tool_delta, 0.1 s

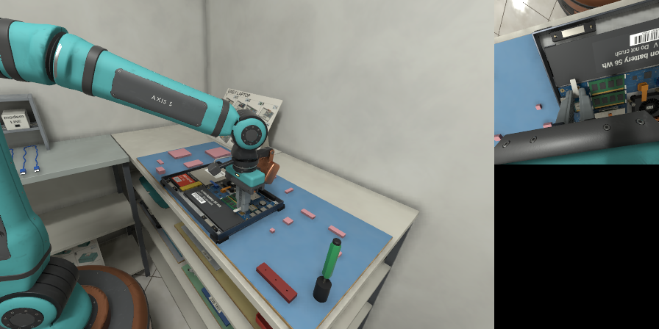R 7 379 520, 0 100 0, -64 0 77, 11. Camera 431, 2 43 90, 100 -5 0

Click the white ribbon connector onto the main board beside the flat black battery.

R500500510501500500489
